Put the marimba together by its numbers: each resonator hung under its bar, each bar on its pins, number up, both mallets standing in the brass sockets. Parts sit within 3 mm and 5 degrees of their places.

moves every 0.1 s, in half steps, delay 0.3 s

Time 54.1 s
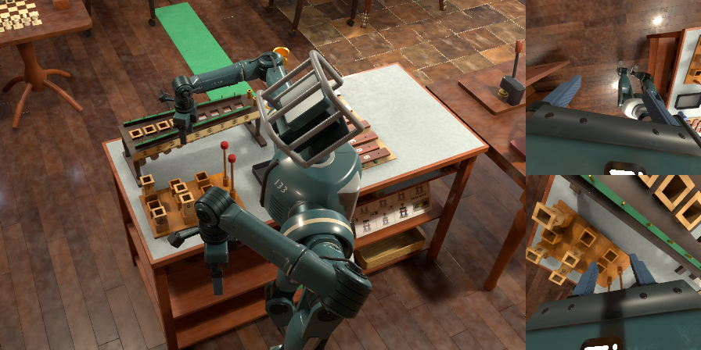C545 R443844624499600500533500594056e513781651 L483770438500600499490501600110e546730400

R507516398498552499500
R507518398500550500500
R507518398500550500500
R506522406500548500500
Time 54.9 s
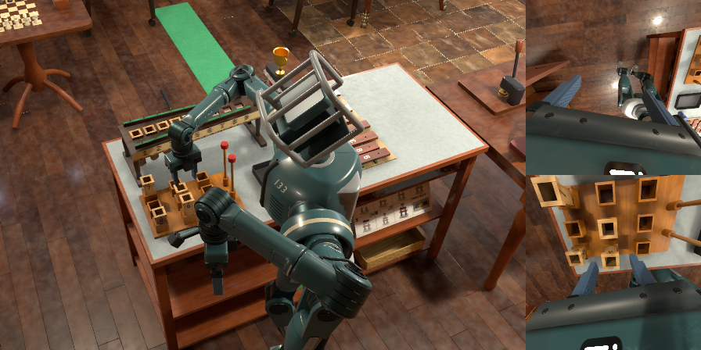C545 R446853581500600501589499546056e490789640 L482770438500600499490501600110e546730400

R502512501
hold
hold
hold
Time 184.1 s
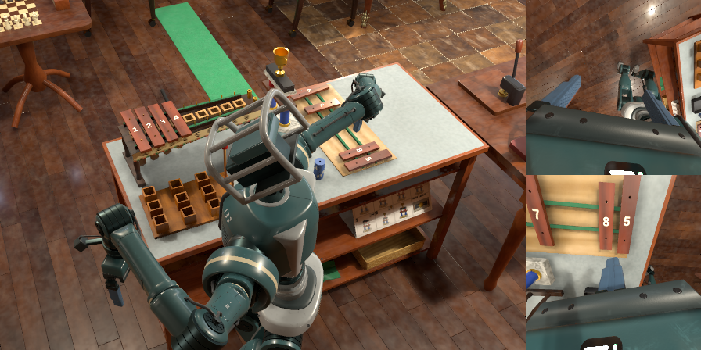C545 R598853657500600500568500427000e585768590 L431783438500600499522501597110e479743382

R557578496500528500500
R559596497500532500500
R553600495500530500500
R536582496500522500500
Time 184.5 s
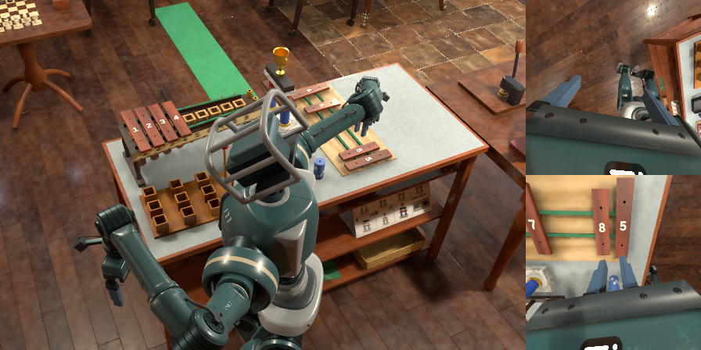C545 R605861657500600500560500420032e586776592 L431783438500600499522501597110e479743382

R515554499501510498500
R502528501
hold
hold
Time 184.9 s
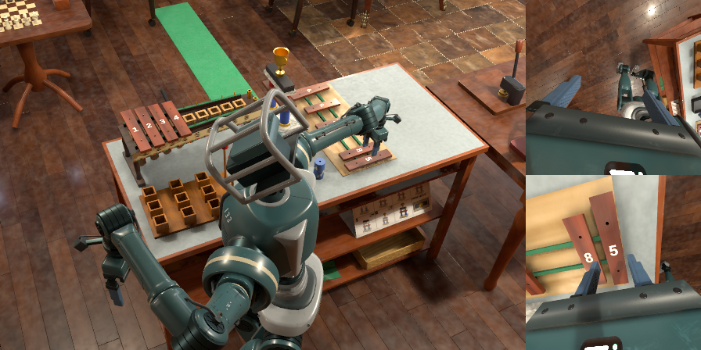C545 R614880656499600500543500410049e586792596 L431783438500600499522501597110e479743382

hold
hold
R503522499
R503542499499498502500
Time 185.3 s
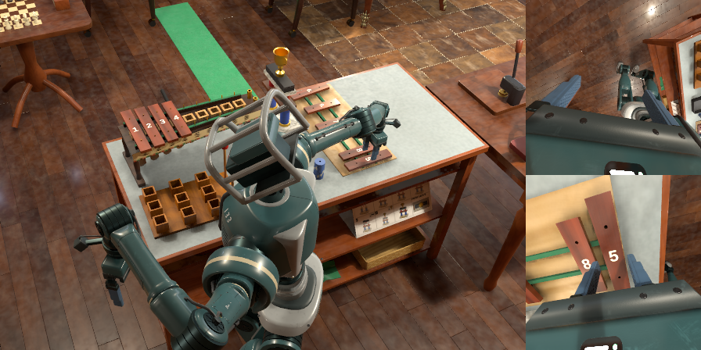C545 R614882656500600500543500410049e585792596 L431783438500600499522501597110e479743382

R502546501
R500538500e493540502
R498520499e499526497
hold
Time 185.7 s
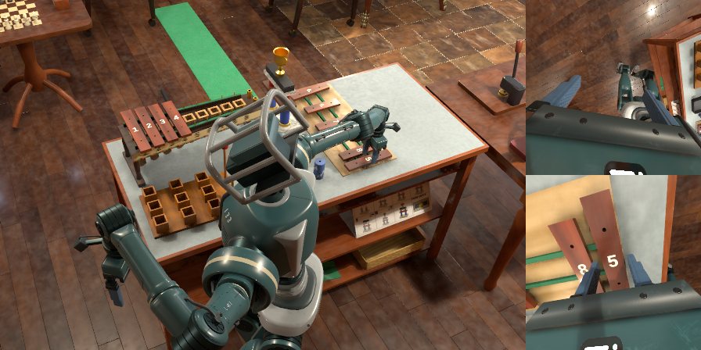C545 R615889656499600500544500410049e584799597 L431783438500600499522501597110e479743382

hold
hold
R502500501501500498460
R500500500501500498460
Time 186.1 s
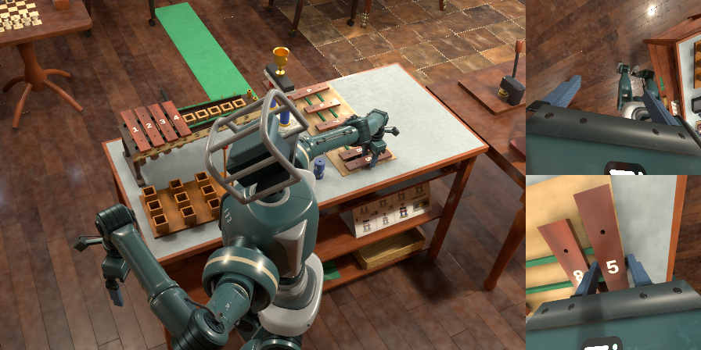C545 R615892656499600500544500410049e584802597 L431783438500600499522501597110e479743382

R500500500500500500460
R500500500499500502460
hold
R500500500500500500500
hold
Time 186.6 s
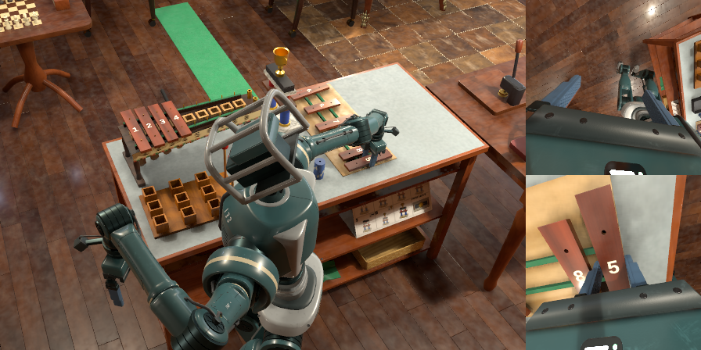C545 R615892656500600500544500410039e584802597 L431783438500600499522501597110e479743382

hold
R500474500
R500444500500498500500
R498412499500490500500
R494390500500480500500
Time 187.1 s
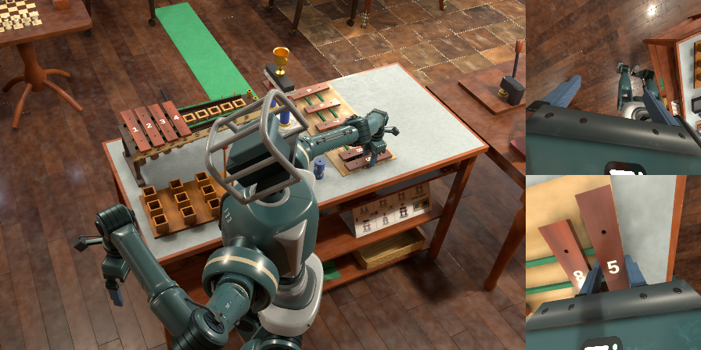C545 R615889656500600500544500410039e584800596 L431783438500600499522501597110e479743382

R478386502500474500500
R460394504499474502500
R443416504499476502500
R428438505499476502500
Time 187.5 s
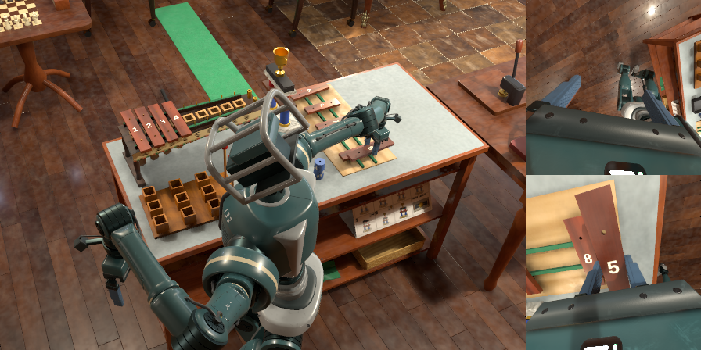C545 R614870656501600500553499415039e587782592 L431783438500600499522501597110e479743382

R410458506502476501500e492454493
R394472509500474500500e487462499
R383480509500474500500
R377486509499472502500
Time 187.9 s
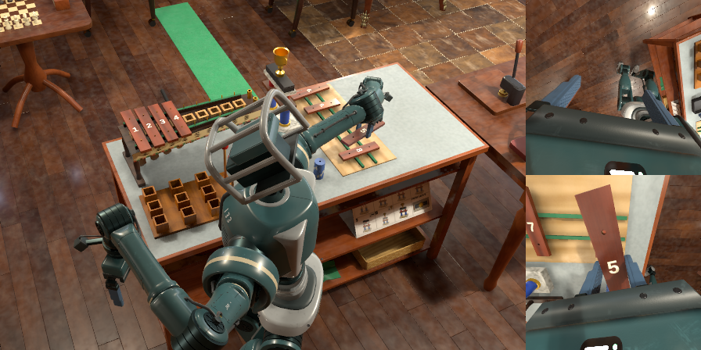C545 R597853657500600500570500429039e585767589 L431783438500600499522501597110e479743382

R377488509499472502500
R377488509499472502500e472486528
R377488509500472500500e473494531
R377488509500470500500
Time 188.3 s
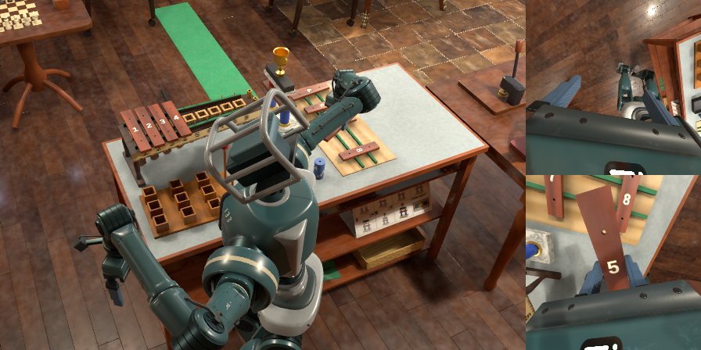C545 R573849659501600500582499443039e580760593 L431783438500600499522501597110e479743382

R376488511501470503500
R376488511501472503500
R377488509500472500500e457510546
R377488509500472500500e455520549
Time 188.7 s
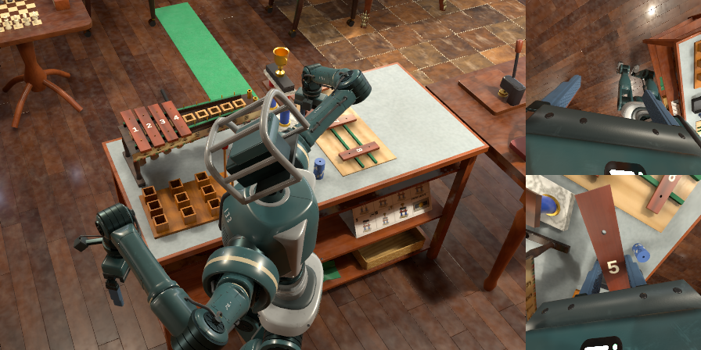C545 R546847661501600500593499463039e573759601 L431783438500600499522501597110e479743382

R377488509500472500500e451524550
R379488509500472500500e447530550
R377488509500472500500e442540551
R377486509502472501500e436550550
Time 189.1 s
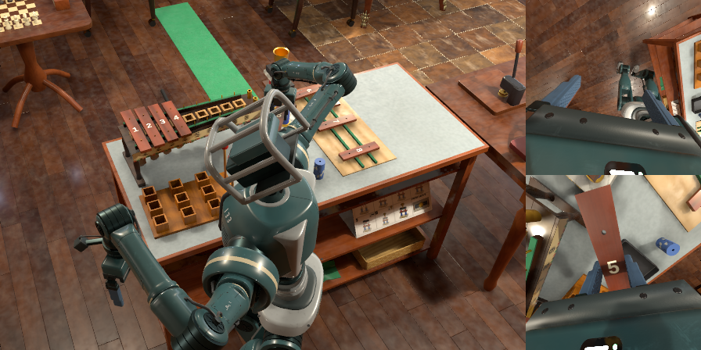C545 R514844664501600500599499487039e562762612 L431783438500600499522501597110e479743382

R377488509502472501500e430564548
R377488509499470502500e420582547
R377488509499470502500e407606542
R376490511502472501500e387624527
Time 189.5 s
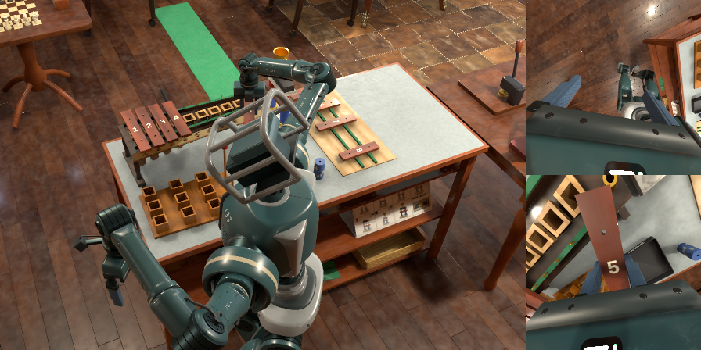C545 R490842666501600500600499506039e548774624 L431783438500600499522501597110e479743382

R376490511502472501500e363608512
R379492508500472500500e355570494
R395498505502476501500e373534486
R419510505504480501500
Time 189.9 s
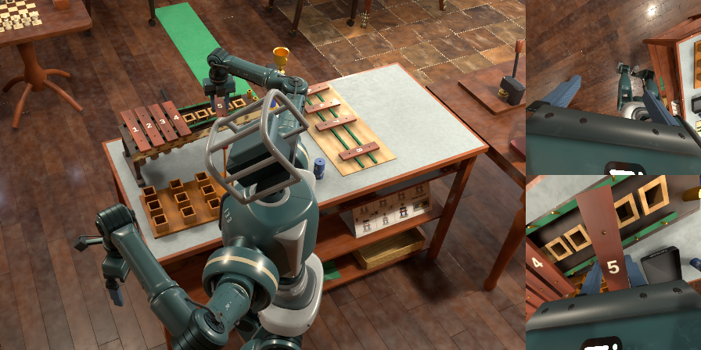C545 R463840668500600499596500528039e523798630 L431783438500600499522501597110e479743382

R453522506504488501500
R483528504
R499518504
hold
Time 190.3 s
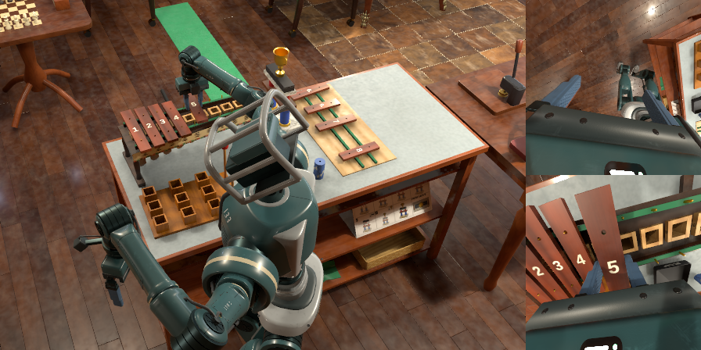C545 R442841669500600499590500544039e501803627 L431783438500600499522501597110e479743382

hold
hold
hold
R497500497498498499500
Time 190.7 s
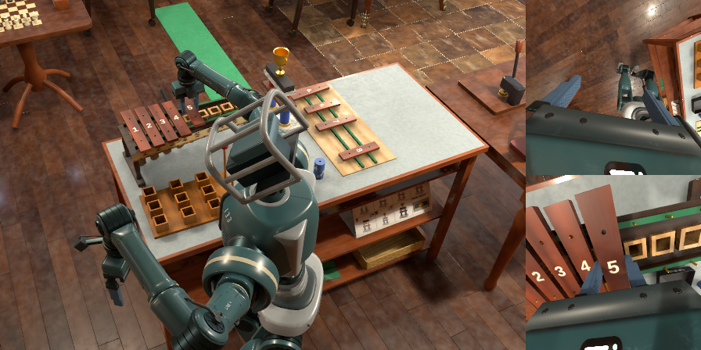C545 R441844670500600500590500544039e502804627 L431783438500600499522501597110e479743382

R492502493498496499500
R493506495
R498506499
R500508500
R500510500
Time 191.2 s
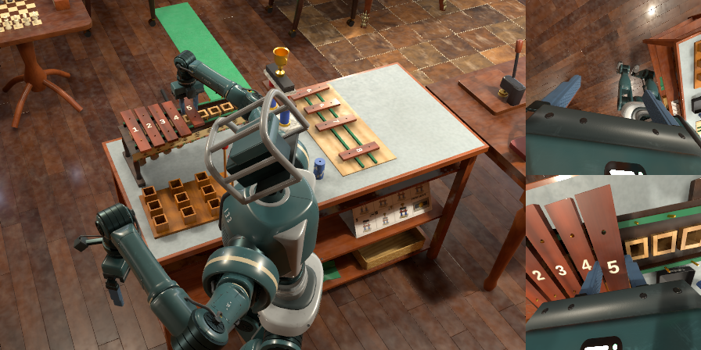C545 R440845669500600499589500546039e501804627 L431783438500600499522501597110e479743382

R500512500
R500512500
R502514501
R502516501
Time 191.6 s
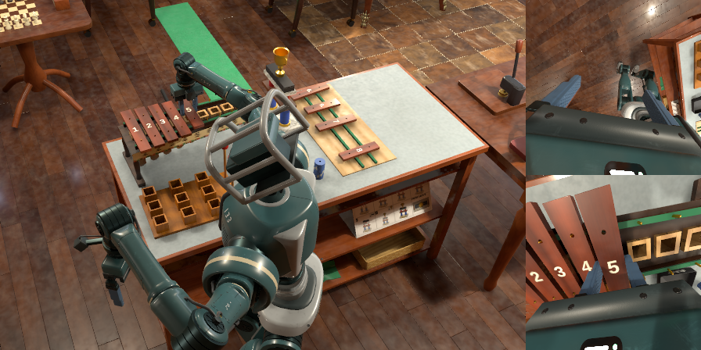C545 R440847669501600499589500546039e501805627 L431783438500600499522501597110e479743382

R500514500
R500510500
R500504500
hold
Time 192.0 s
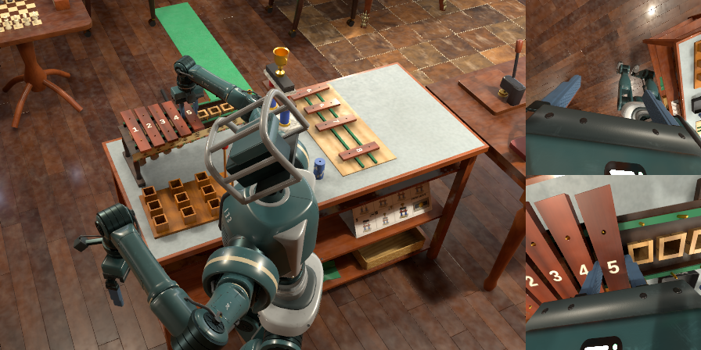C545 R441850669500600499589500546039e501806627 L431783438500600499522501597110e479743382

hold
R500500500500500500510
R500500500500500500503
hold
hold
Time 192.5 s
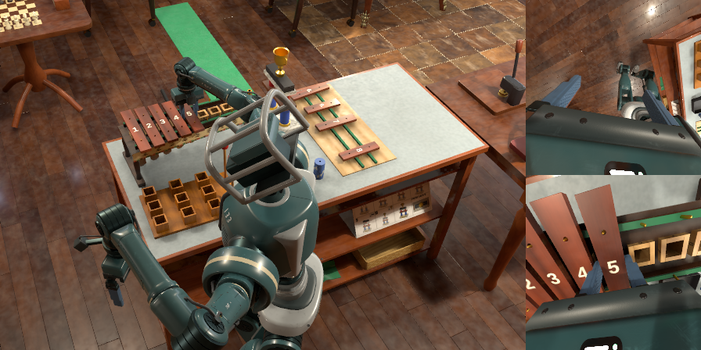C545 R441851669500600499589500546039e501806627 L431783438500600499522501597110e479743382

R500486500
R500458500
R500424500501494498500
R502394501501486498500
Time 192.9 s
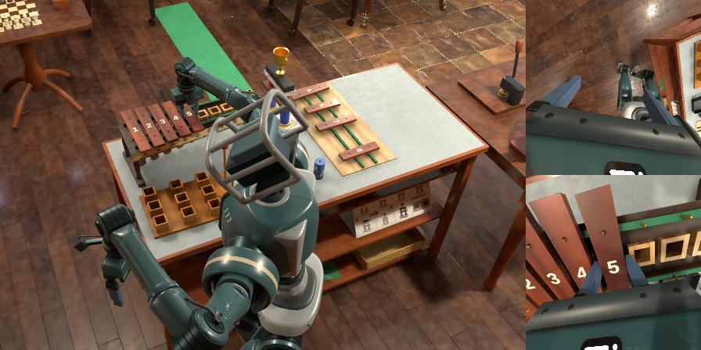C545 R441850669500600499589500546042e501806627 L431783438500600499522501597110e479743382

R504384501501478496508
R513394505504472495500
R518406509503470497500e496440500 Le500500500
R535412520503468497500e518426505
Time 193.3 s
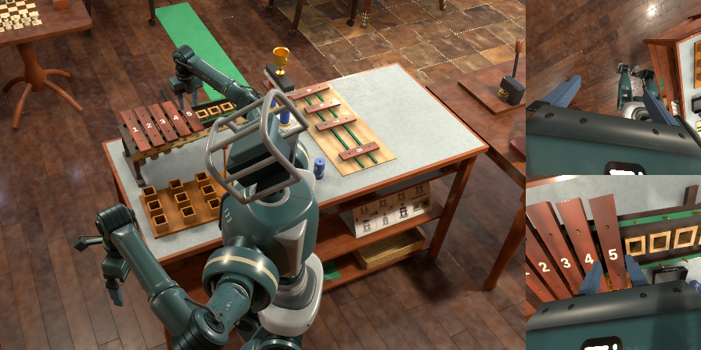C545 R441832669501600500585499552042e497797627 L431783438500600499522501597110e479743382

R557414530504466495500e532426506
R579430541504464495500e549440506
R593446548505464498500e563456509
R605462555505462498500e565476510
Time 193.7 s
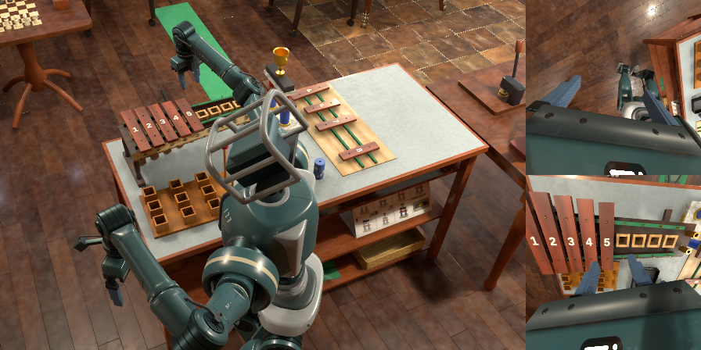C545 R447810672504600504570494571050e500783628 L431783438500600499522501597110e479743382

R610472559506460496500e560492506
R612476560508458497500
R612476560508458497500
R613476562507460498500
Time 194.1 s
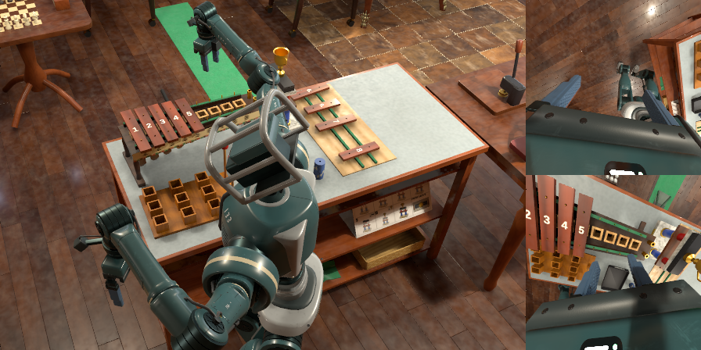C545 R468799683505599509546490588050e514777629 L431783438500600499522501597110e479743382

R609476561509460499500
R601482556509462499500
R591484552507466498500
R570494540507472498500
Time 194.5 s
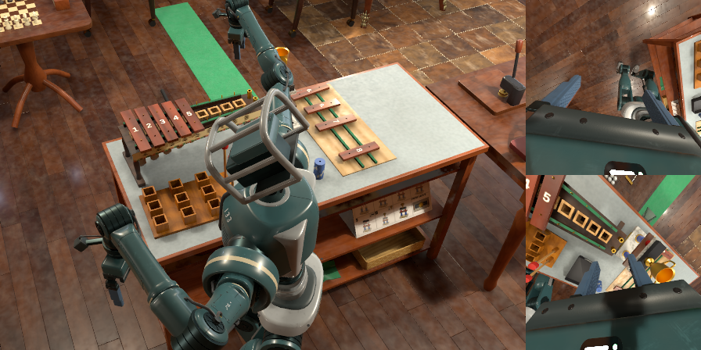C545 R494793697502599515517485597050e522775629 L431783438500600499522501597110e479743382

R544508525505480498500
R522512515
R506504507503498499500
hold
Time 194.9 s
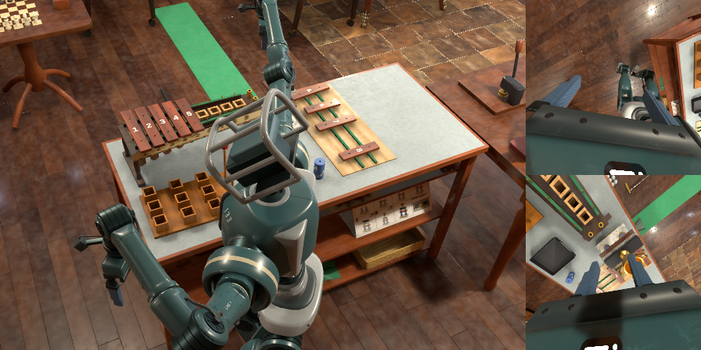C545 R512791706498598520493480598050e522769628 L431783438500600499522501597110e479743382

hold
hold
B497498501
B489494505
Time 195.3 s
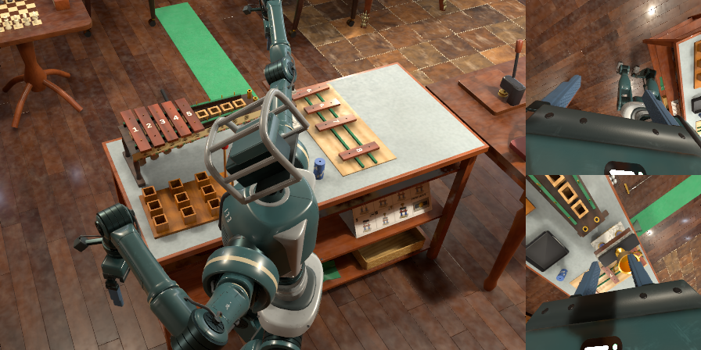C545 R514792707498598521491479597050e523770628 L431783438500600499522501597110e479743382

B478488510
B468483514
B460479517
B454475520
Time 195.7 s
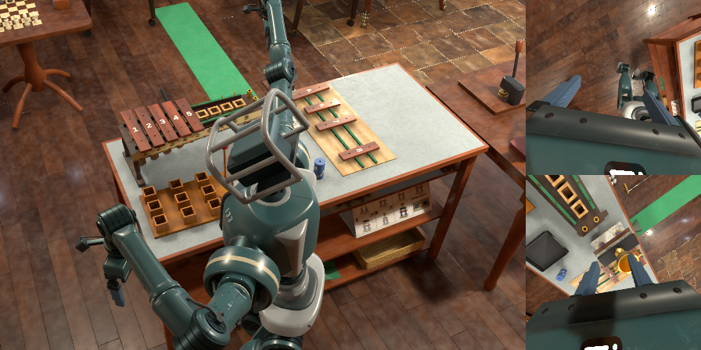C545 R515792709498598521489479597050e526770629 L436783438501600499521501598110e486743383

B449471522
B446469523
B445469524
B445469524
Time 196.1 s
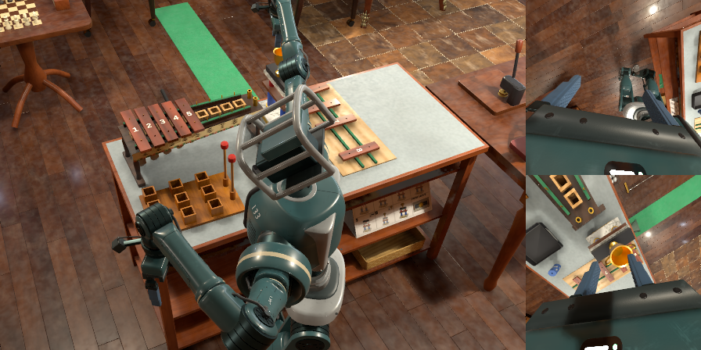C545 R525792714497598521483479596050e539770636 L462783439500600499515501599110e514743387

B447471523
B451473522
B457476519
B465480516
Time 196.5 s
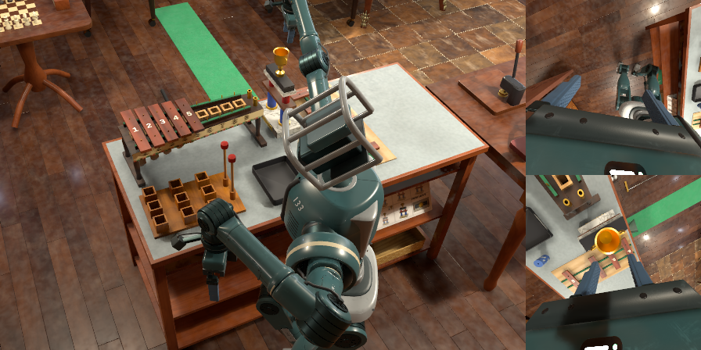C545 R534792721495598520477479595050e556770645 L490783443500600499509501600110e549743395

B473485512
B482490508
B492496503
B496497502
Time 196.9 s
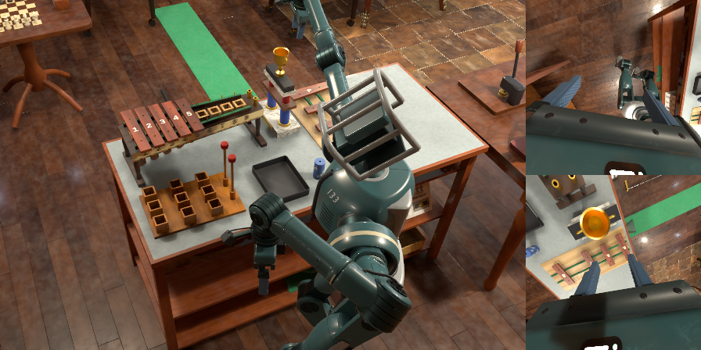C545 R542792728494598520472479594050e566770652 L513783448500600499503501600110e572743402

B491494505
B481487509
B472481513
B464476516
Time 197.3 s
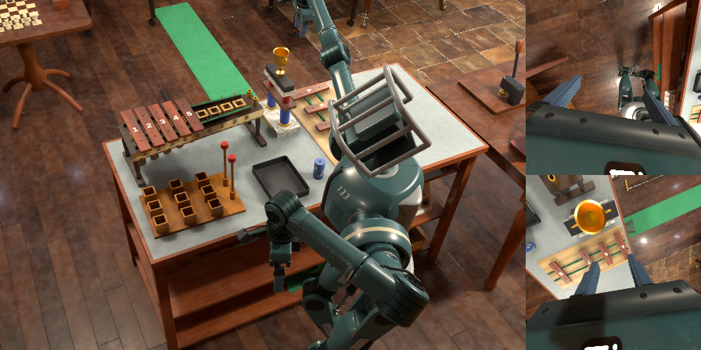C545 R542792729494598520470479593050e568770654 L518783449501600499501500600110e577743404

B459471519
B455468521
B451466523
B449465524
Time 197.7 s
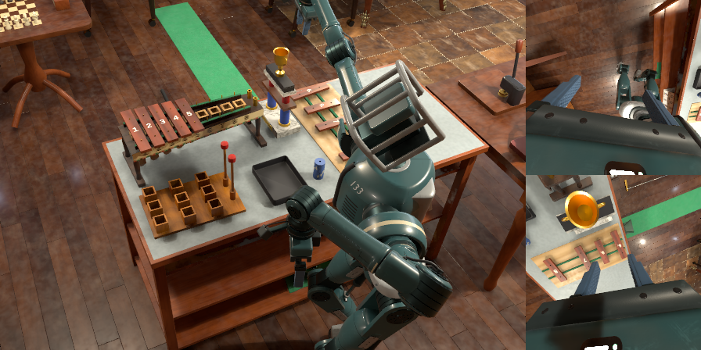C545 R547792736493598520467479592050e577770663 L534783454501600499497501600110e598743414

B449464524
B451465523
B454467522
B457470520
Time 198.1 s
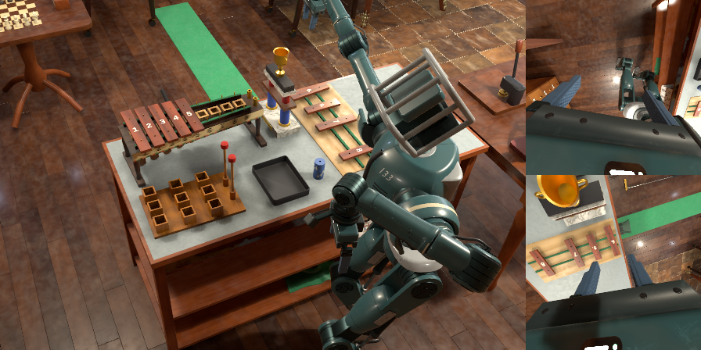C545 R554792747492598519460479589050e589770677 L562783466500600499490501600110e628743430

B462473518
B469478515
B476484512
B484489508
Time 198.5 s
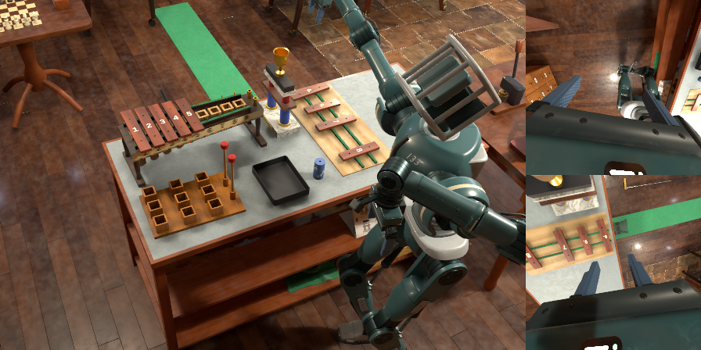C545 R560792759490598518454479587050e599770690 L586783478500600499484501599110e654743446

B493495503
hold
hold
hold
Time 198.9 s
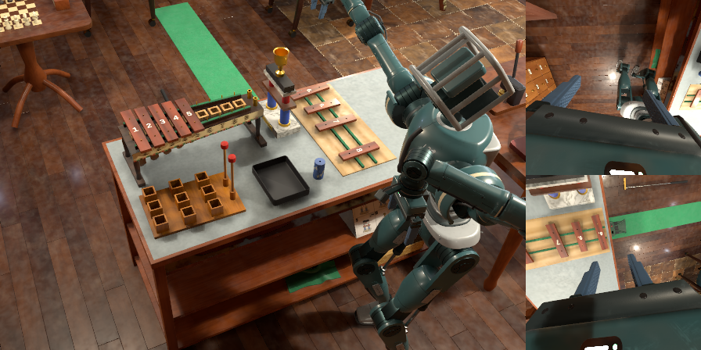C545 R562792764490598518452479585050e602770695 L597783485500600499480501598110e663743453

hold
hold
hold
hold
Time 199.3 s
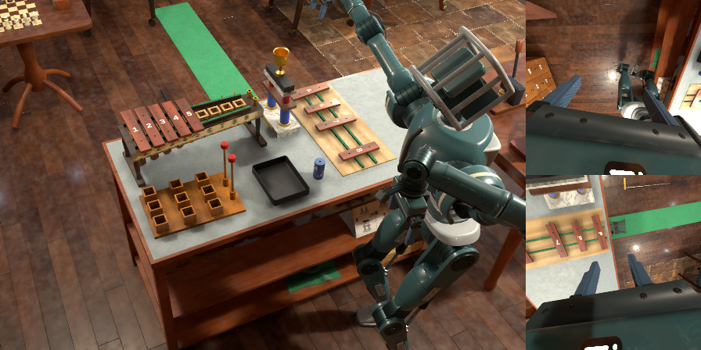C545 R562792763490598518452479585050e602770695 L597783484500600499481501598110e663743452

hold
R500502500 L500502500
R500510500e500510500 L500510500e500510500
R500526500e498524499 L500526500e500526500
R500540500e501542503 L500540500e500538500
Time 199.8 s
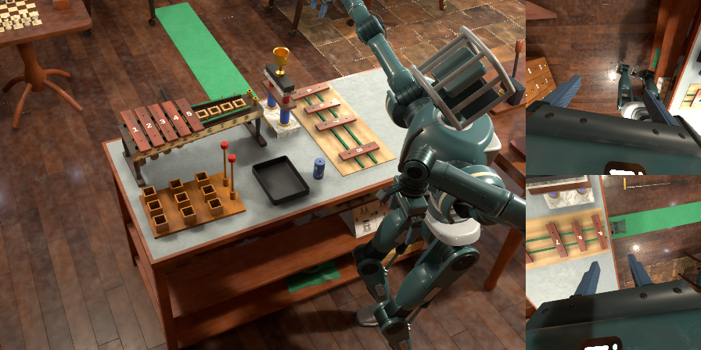C545 R562792764490598518452479585050e603770695 L597783484500600499481501598110e663743452

R500550500e508558507 L500550500e499544497
R500548500e508554507 L500548500e499544497
R500540500e502542501 L500540500e500540500
R500538500e500540500 L500538500e500538500
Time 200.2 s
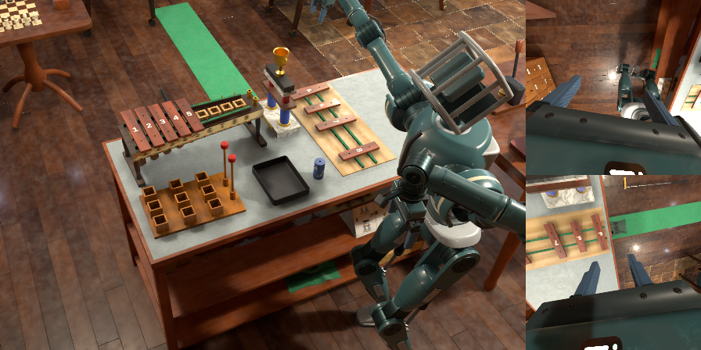C545 R562799764490598518452479585050e603779696 L597790484501600499481501598110e663751452

R500538500e500538500 L500536500e500538500
R500536500e500536500 L500536500e500538500
R500534500e500534500 L500536500e500538500
R500534500e499534497 L500534500e499536502
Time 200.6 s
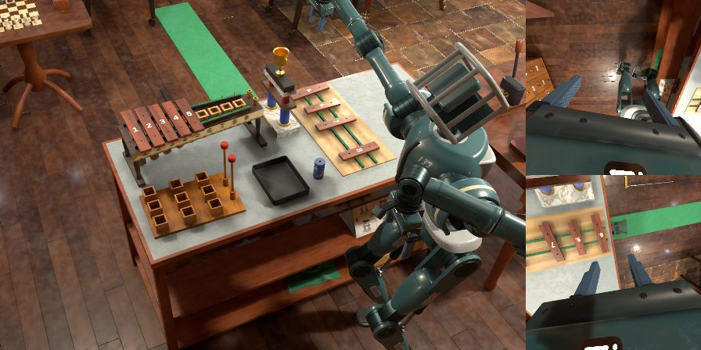C545 R562809764490598518452479585050e604788696 L597800484500600499481501598110e663759452

R500528500e492522493 L500526500e500534504
Re493506491 L500512500e500520504
hold
hold
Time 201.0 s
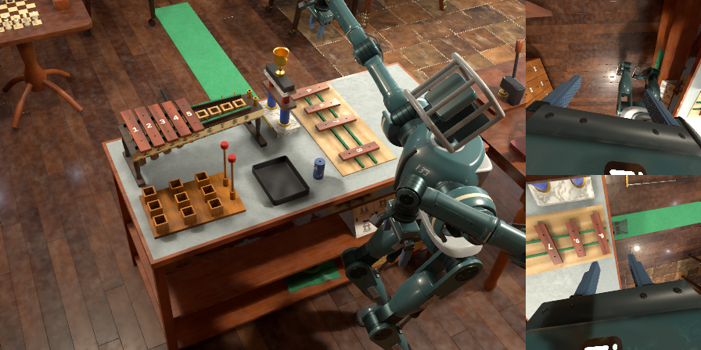C545 R562817764490598518452479585050e603795695 L597807484501600499481501598110e663768452

hold
hold
R500528500
R500558500
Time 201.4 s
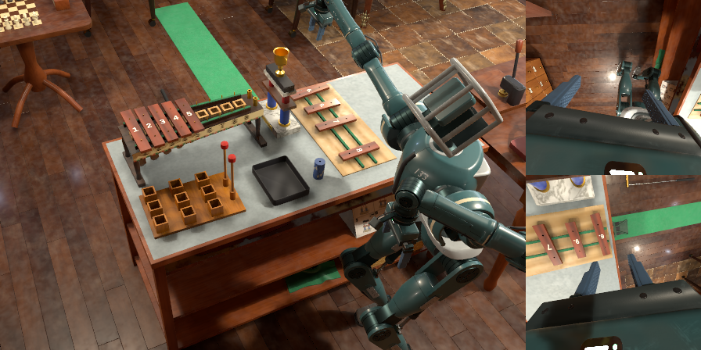C545 R562817764490598518452479585050e602795695 L597808484500600499481501598110e663768452

R501590503
R499610502
R502622501
R503626499
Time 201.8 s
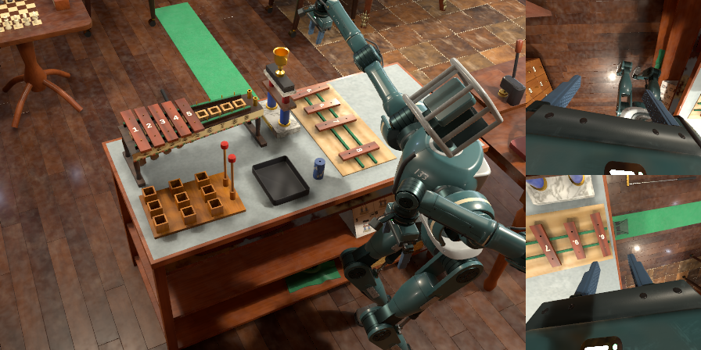C545 R562826764490598519452479585050e609807700 L597808484500600499481501598110e663768452

R502626501
R500624500e532534501
R500620500
R498610499
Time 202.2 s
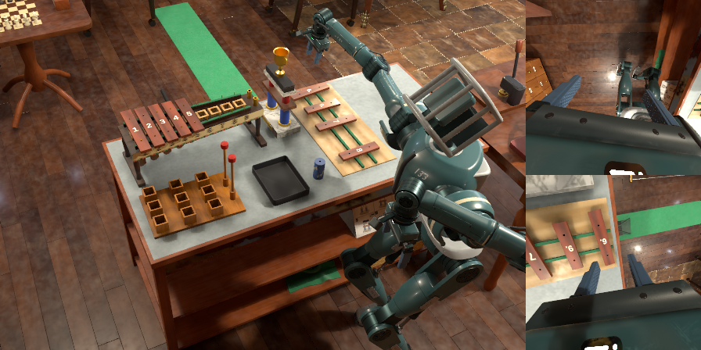C545 R562856764490598518451479585050e620818702 L597808484500600499481501598110e663768452

R502580501
R502550501
R500524500
hold
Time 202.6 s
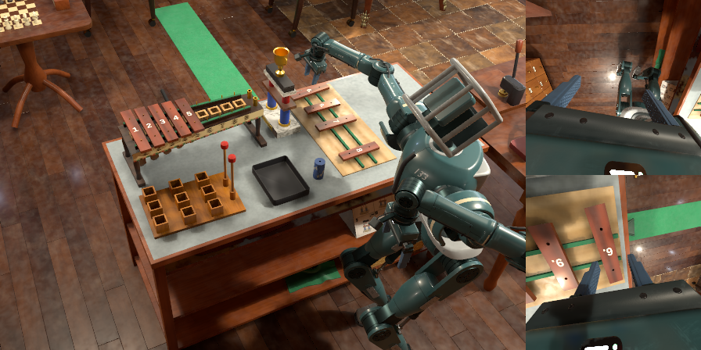C545 R562878764490598518451480585050e622822703 L597808484500600499481501598110e663768452

hold
hold
hold
R500516500
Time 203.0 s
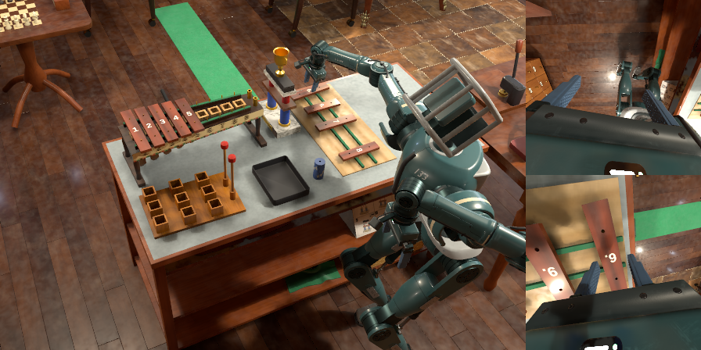C545 R562883764490598518451479585050e622822703 L597808484500600499481501598110e663768452

R501534498
R502538501502498501500
R502532501
R500520500500500500500
hold
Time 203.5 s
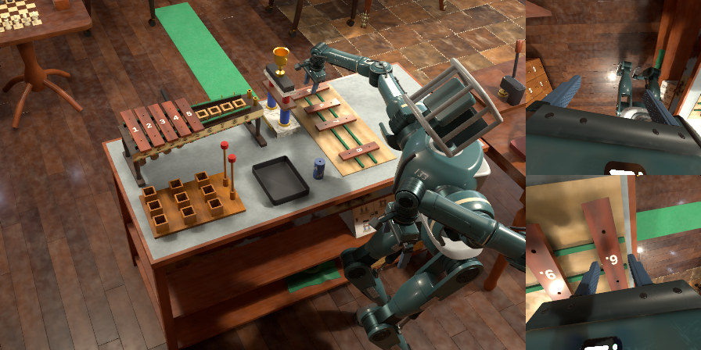C545 R562888764490598518451479585050e622822702 L597808484500600499481501598110e663768452

R503500493494500498500
R509500482489500494500
R516502474483500489500
R518504468479500488500
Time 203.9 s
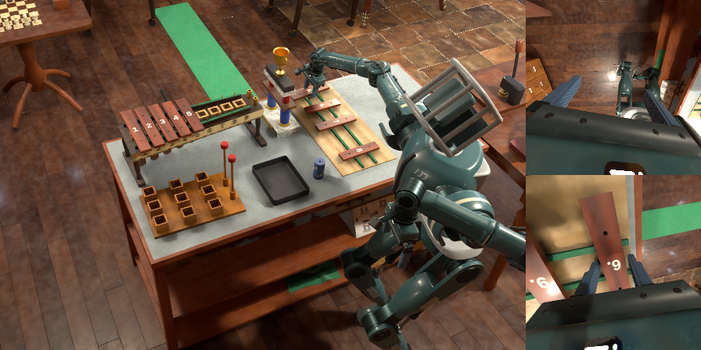C545 R562891764490598518451480585050e620821702 L597808484500600499481501598110e663768452

R517502472483500489500
R512502481486500492496
R503500493
R499500504
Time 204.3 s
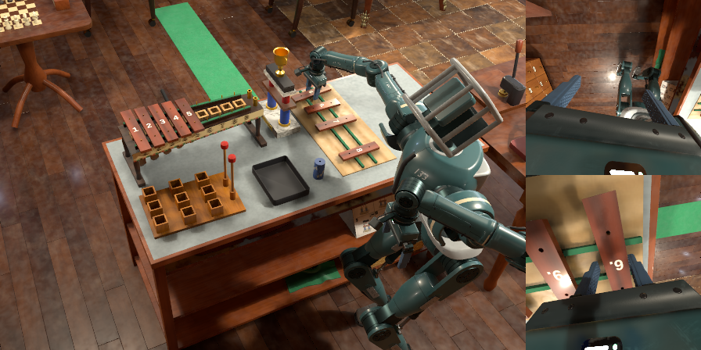C545 R566892758497600505450494586050e618820702 L597808484500600499481501598110e663768452

R498500506
hold
hold
R500500500500500500460
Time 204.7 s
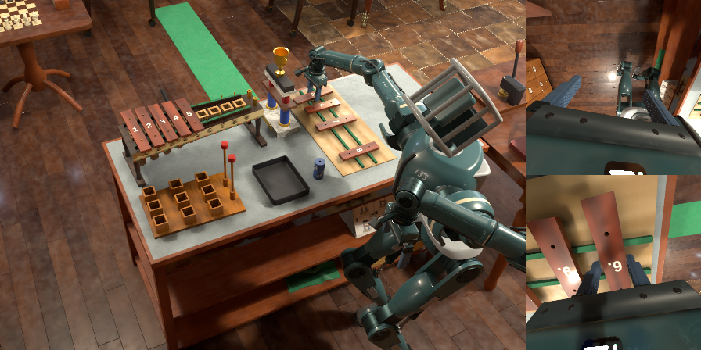C545 R566892757500600500450500587046e614819701 L597808484500600499481501598110e663768452

R500500500500500500460
R500500500500500500460
R500500500500500500460
hold
